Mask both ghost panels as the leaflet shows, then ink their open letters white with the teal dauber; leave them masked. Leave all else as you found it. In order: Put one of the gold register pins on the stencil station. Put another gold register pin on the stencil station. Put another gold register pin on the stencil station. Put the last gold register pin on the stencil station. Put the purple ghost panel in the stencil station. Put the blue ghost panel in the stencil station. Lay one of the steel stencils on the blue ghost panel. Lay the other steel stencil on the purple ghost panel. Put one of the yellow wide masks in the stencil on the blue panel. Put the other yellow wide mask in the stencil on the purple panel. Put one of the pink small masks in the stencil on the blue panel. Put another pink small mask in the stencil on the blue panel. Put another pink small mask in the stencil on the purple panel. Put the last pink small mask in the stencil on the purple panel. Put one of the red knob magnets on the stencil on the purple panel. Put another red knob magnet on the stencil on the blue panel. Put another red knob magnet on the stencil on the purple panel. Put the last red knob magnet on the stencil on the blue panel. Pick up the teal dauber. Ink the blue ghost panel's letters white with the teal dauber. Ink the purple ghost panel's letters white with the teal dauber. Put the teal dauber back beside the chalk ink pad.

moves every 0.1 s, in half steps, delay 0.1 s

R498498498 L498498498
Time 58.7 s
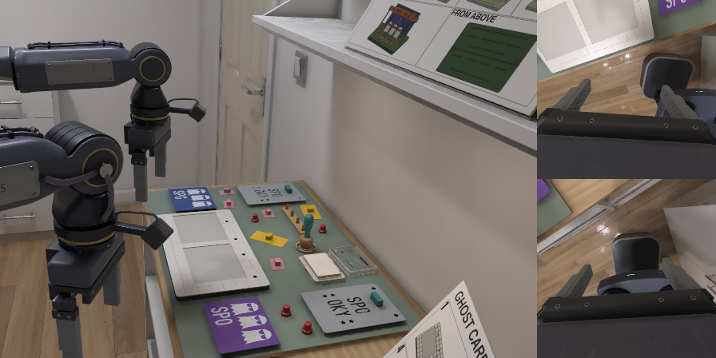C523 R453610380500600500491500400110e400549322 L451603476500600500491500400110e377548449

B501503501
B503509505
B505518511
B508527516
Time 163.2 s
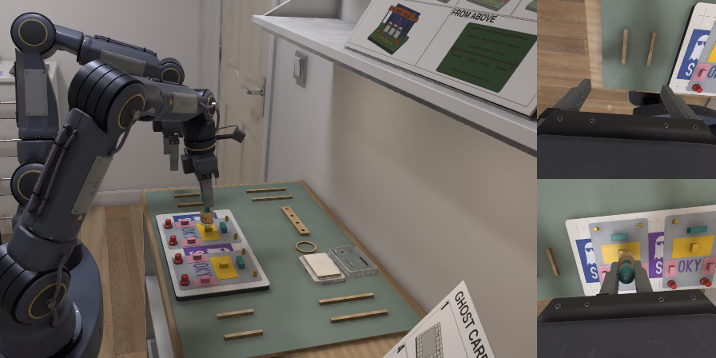C523 R471630518513599504531500405022e441551444 L443626570500600500531500405110e369548553

R476528506
R494520500
hold
hold
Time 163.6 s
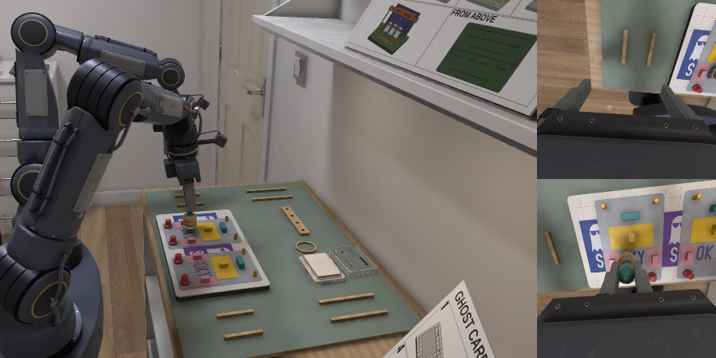C523 R464635521513599504531500405022e440551446 L443626570500600500531500405110e369548553

hold
R498506498
R498512498
R498512498
R500508498
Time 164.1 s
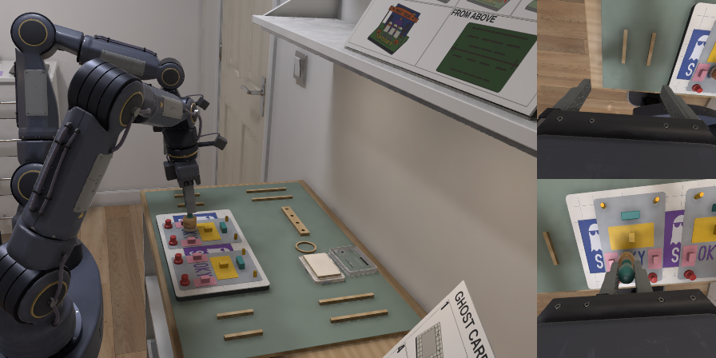C523 R463636521513599504531500405022e440552446 L443626570500600500531500405110e369548553

R500506498
hold
R498496498
R500492496
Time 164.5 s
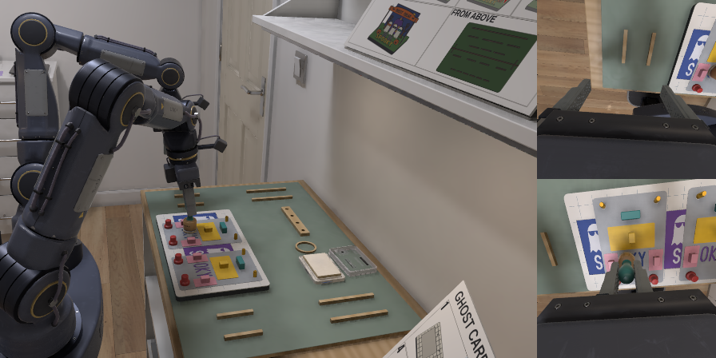C523 R463637521513599504531500405022e440552447 L443626570500600500531500405110e369548553

R506492484
R510496472
R506502478
R500506492
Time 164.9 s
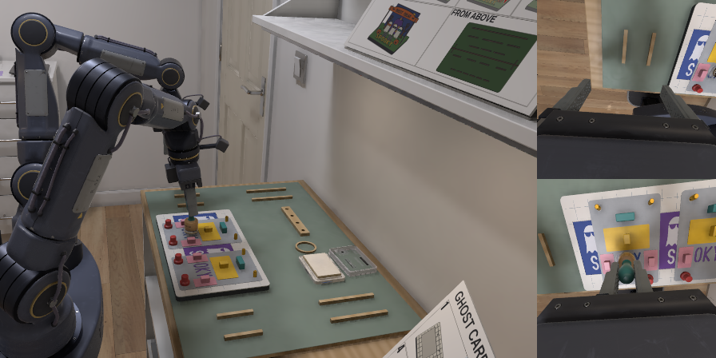C523 R465636518513599504531500405022e440551444 L443626570500600500531500405110e369548553

R500506498
hold
R500496498
R500492496
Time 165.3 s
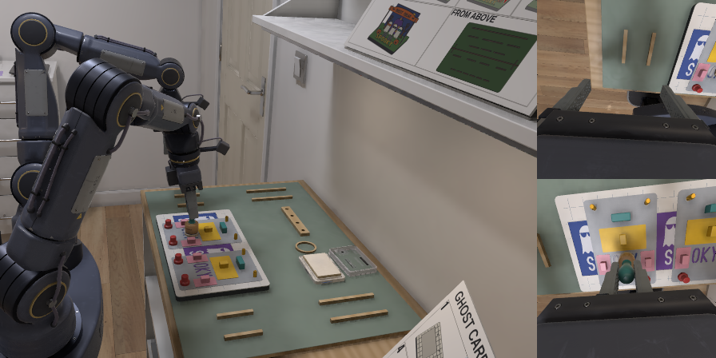C523 R465637517513599504531500405022e440551444 L443626570500600500531500405110e369548553

R502492488
R504496480
R504504484
R500508494
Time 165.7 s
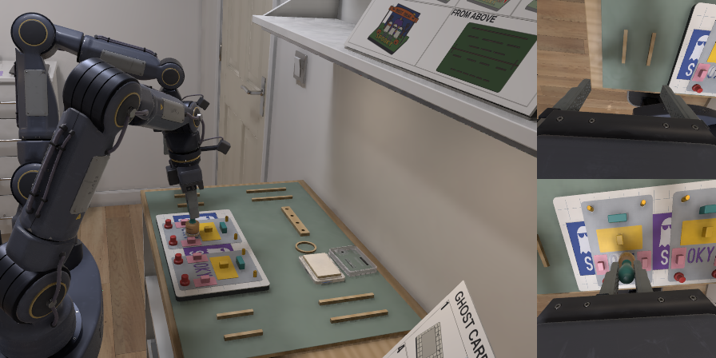C523 R466636515513599504531500405022e440551441 L443626570500600500531500405110e369548553

hold
hold
R498496498
R496492498
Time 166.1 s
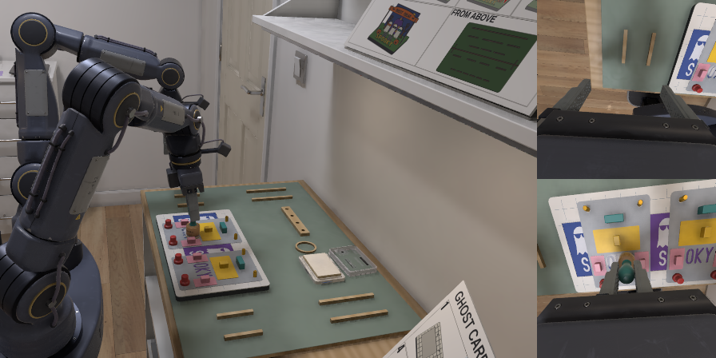C523 R466637515513599504531500405022e440551441 L443626570500600500531500405110e369548553

R488492498
R480496498
R486502496
R494508498
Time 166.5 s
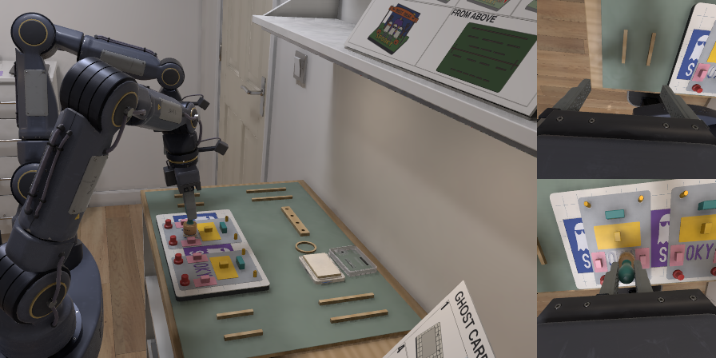C523 R464636514513599504531500405022e439550441 L443626570500600500531500405110e369548553

hold
hold
R500496498
R498492500
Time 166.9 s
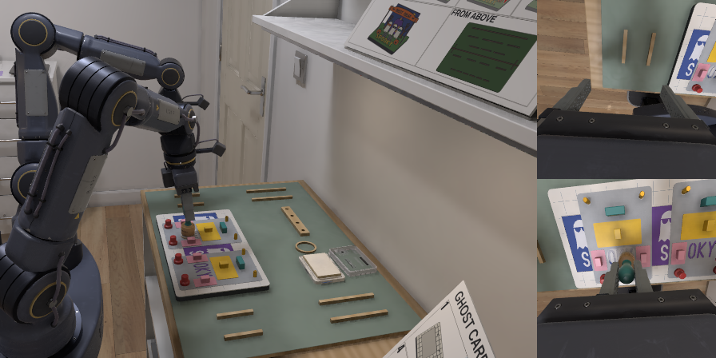C523 R463637514513599504531500405022e439550441 L443626570500600500531500405110e369548553

R488492516
R480496532
R486504524
R494508508
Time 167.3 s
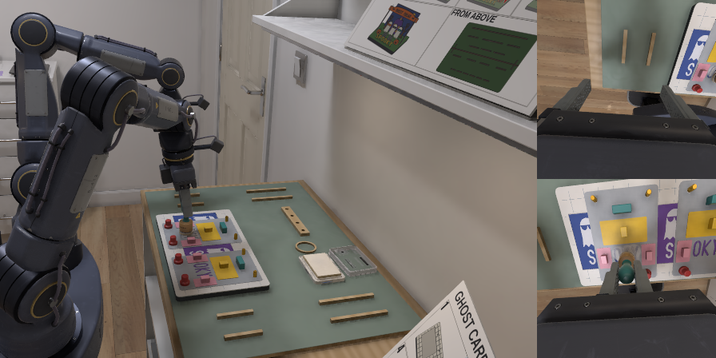C523 R461636518513599504531500405022e439550444 L443626570500600500531500405110e369548553

hold
hold
R500496498
R500490498
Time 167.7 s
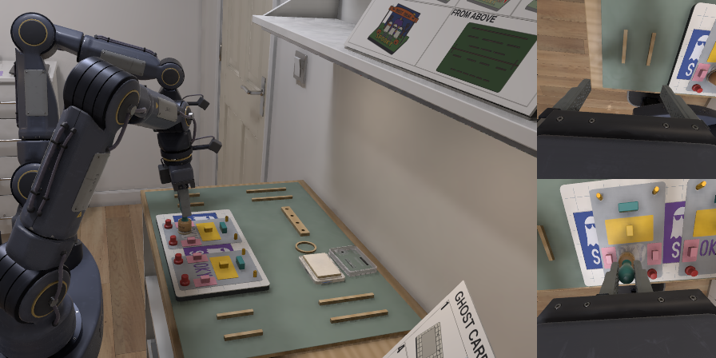C523 R461637519513599504531500405022e439551445 L443626570500600500531500405110e369548553

R506476496
R520464490
R554470480
R588484471
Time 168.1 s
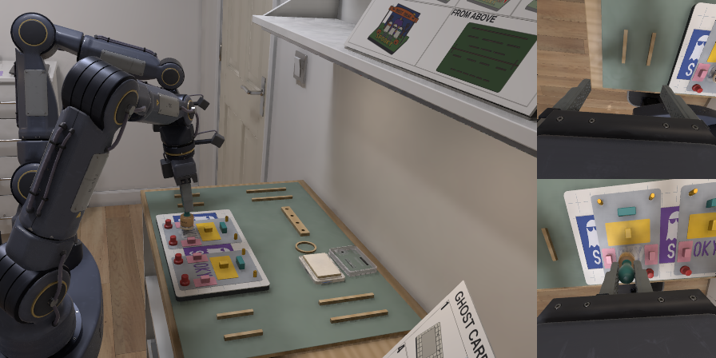C523 R464632518513599504531500405022e440551442 L443626570500600500531500405110e369548553

R608492465
R612496463
R610498463500500498500
R612500465
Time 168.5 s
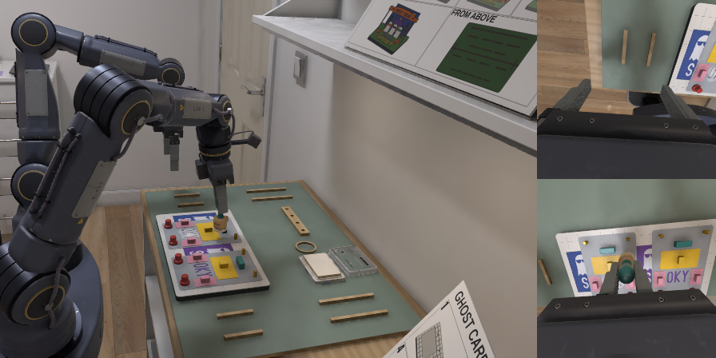C523 R485631512512599504531500405022e445553441 L443626570500600500531500405110e369548553

R612500465
R610498465
R610498465
R610498465
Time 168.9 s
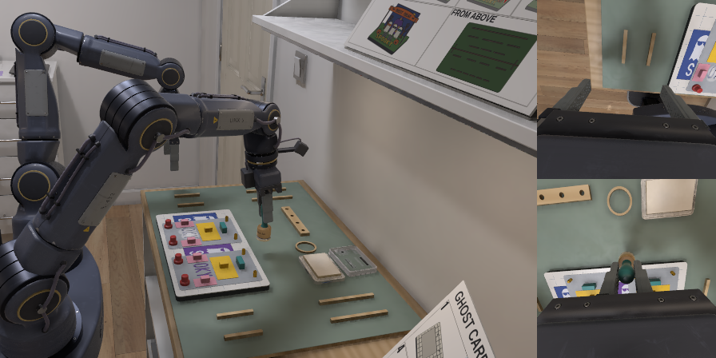C523 R510631504513599504531500405022e455559441 L443626570500600500531500405110e368548553

R598500469
R586504473
R560512481
R530518488
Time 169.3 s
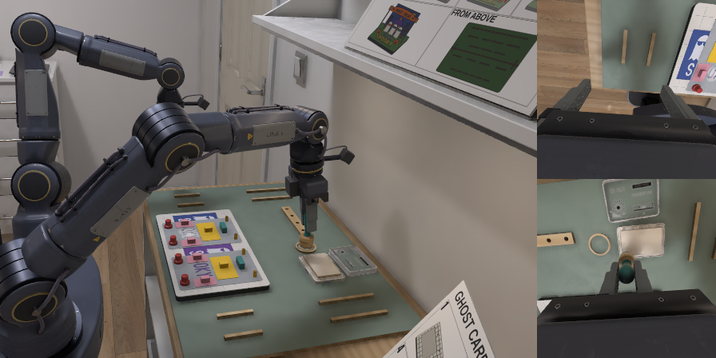C523 R535631497513599504531500405022e467570445 L443626570500600500531500405110e368548553

R512512494
hold
hold
hold
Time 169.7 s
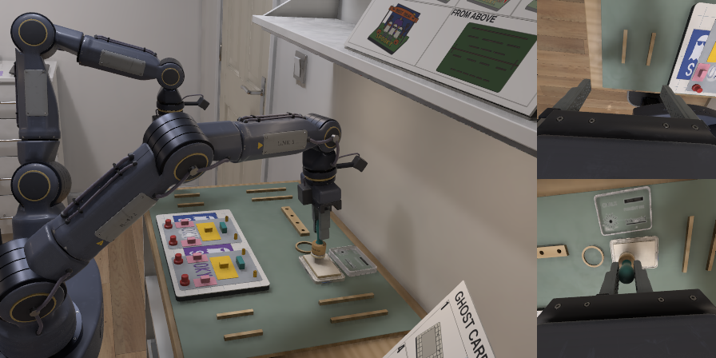C523 R537634496513599504531500405022e468571445 L443626570500600500531500405110e368548553

R498508498
R496516498
R496516498
R498512500
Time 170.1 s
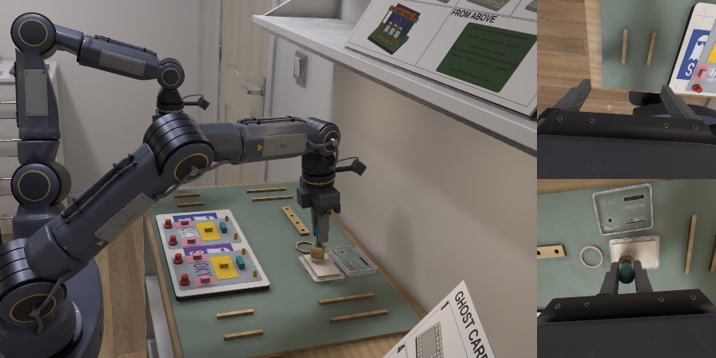C523 R537636496513599504531500405022e468571445 L443626570500600500531500405110e368548553

hold
R498502498
hold
hold
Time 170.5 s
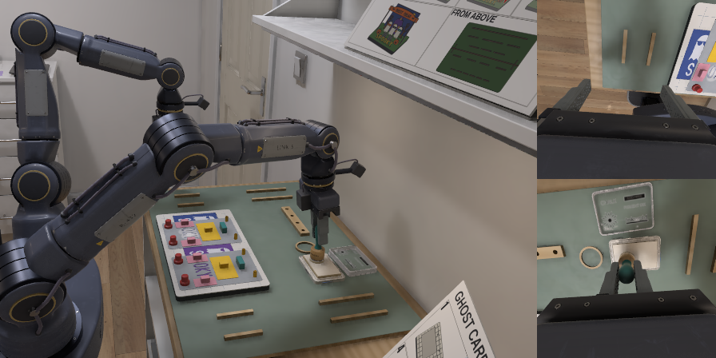C523 R537637496514599504531500405022e468571445 L443626570500600500531500405110e368548553

hold
hold
hold
R498500498
R494482500
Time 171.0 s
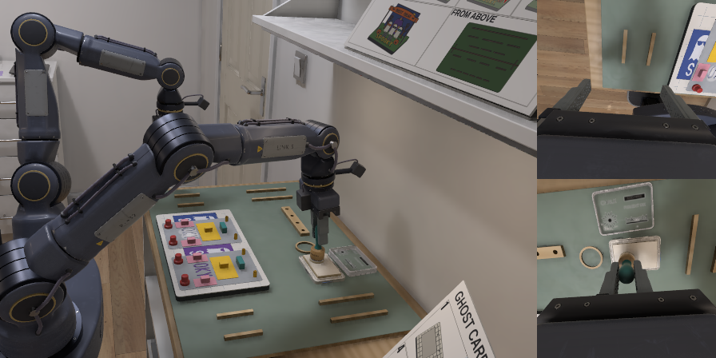C523 R537637496513599504531500405022e468571445 L443626570500600500531500405110e368548553

R482464504
R446462516e474472488
R410476527
R388486535
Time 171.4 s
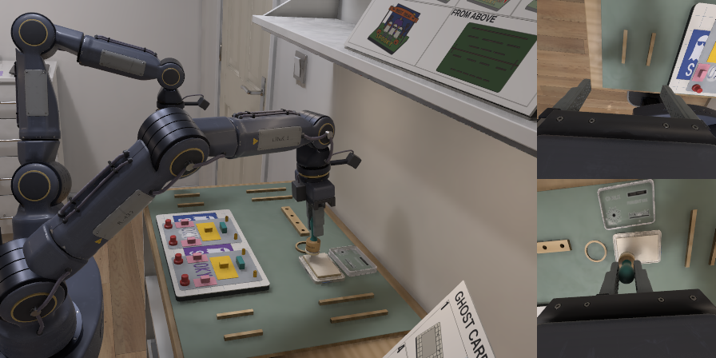C523 R529631499513599504531500405022e462565443 L443626570500600500531500405110e368548553

R384492535
R382496537
R382496535
R382496535
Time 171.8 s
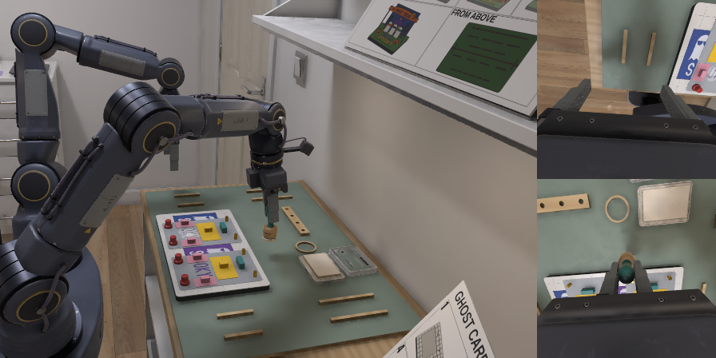C523 R507630506514599504531500405022e453558441 L443626570500600500531500405110e368548553

R382496535
R382496537
R384496537
R396502531
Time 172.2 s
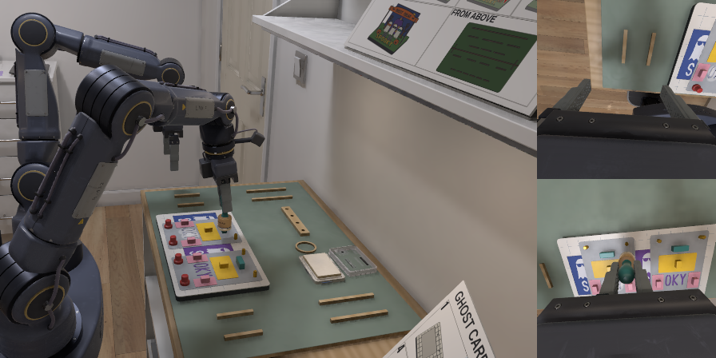C523 R478629515514599504531500405022e442552442 L443626570500600500531500405110e369548553

R408506527
R442518516
R474528506
R496520500
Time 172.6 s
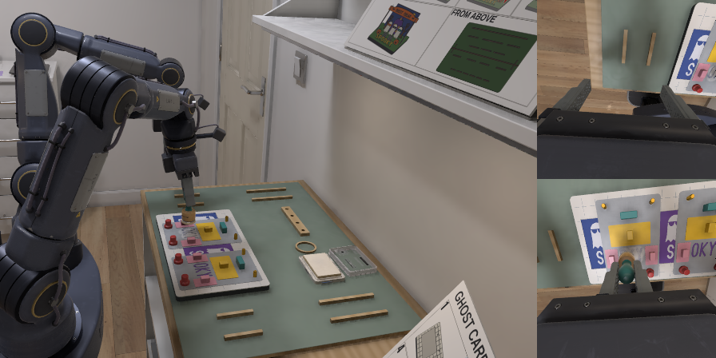C523 R462632520514599504531500405022e438550445 L443626570500600500531500405110e369548553

hold
hold
hold
R498506498
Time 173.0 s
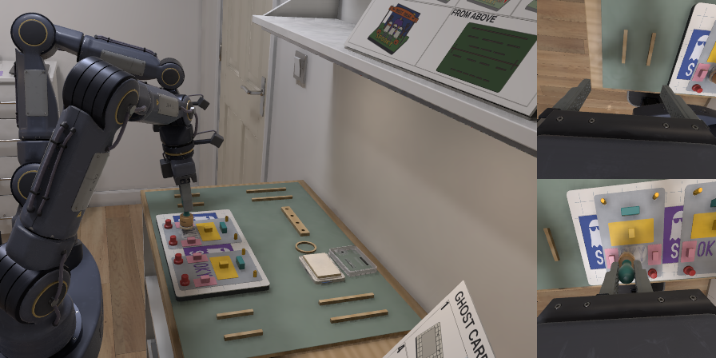C523 R462634520513599504531500405022e438551445 L443626570500600500531500405110e369548553

R500512498
R500514498
R498510498
R498506498
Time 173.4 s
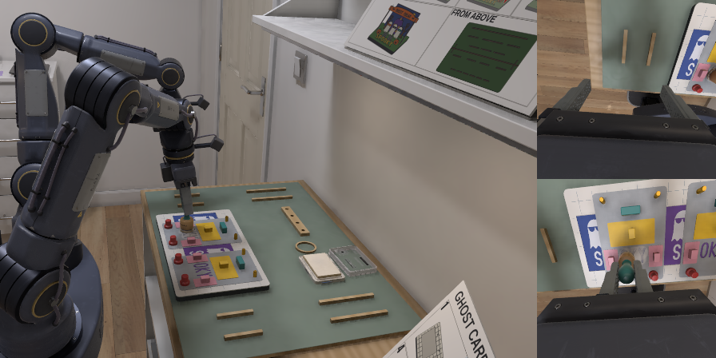C523 R462637521513599504531500405022e439551446 L443626570500600500531500405110e369548553

hold
R498496498
R498492494
R500492478
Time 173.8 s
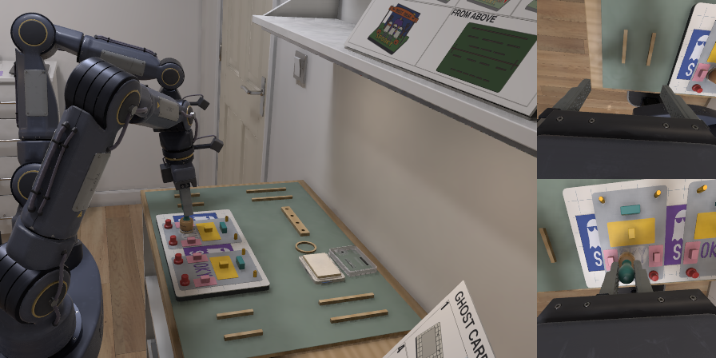C523 R462637520513599504531500405022e439551446 L443626570500600500531500405110e369548553

R500496462
R498502470
R498506488
R500506498
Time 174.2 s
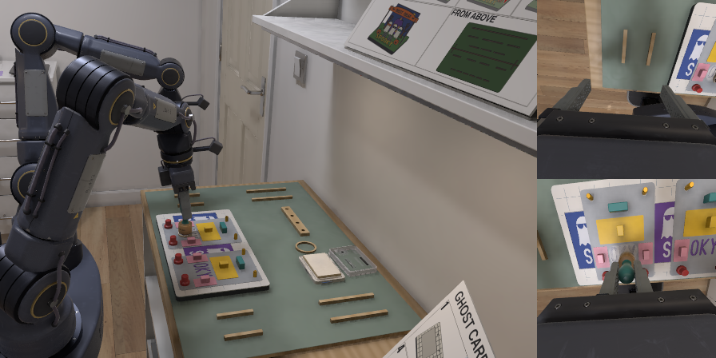C523 R462637515513599504531500405022e438550442 L443626570500600500531500405110e369548553

hold
R500496498
R502492498
R514492496
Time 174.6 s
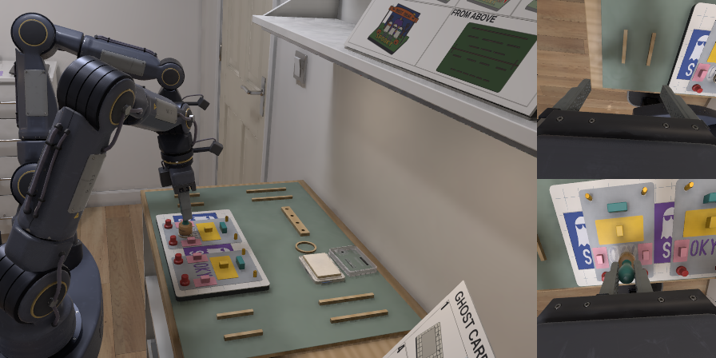C523 R462637515513599504531500405022e438550441 L443626570500600500531500405110e369548553

R526496494
R522504494
R506506498
R498504498
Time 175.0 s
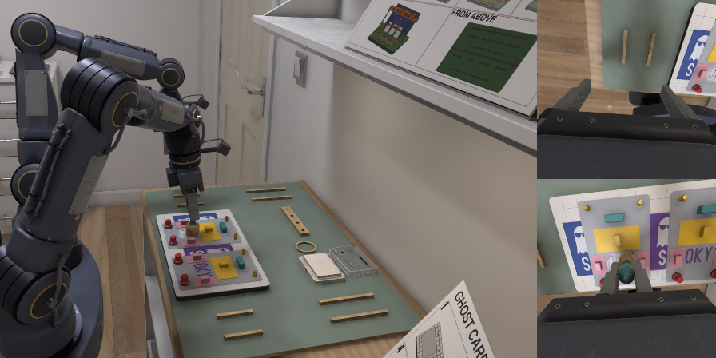C523 R466637515513599504531500405022e439550441 L443626570500600500531500405110e369548553

R498502498
R500496498
R498492502
R490492522
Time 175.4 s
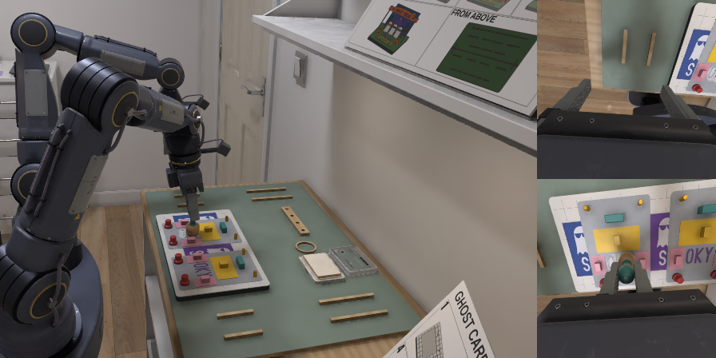C523 R466637515513599504531500405022e439550442 L443626570500600500531500405110e369548553

R484496540
R488504532
R496508510
R498504498
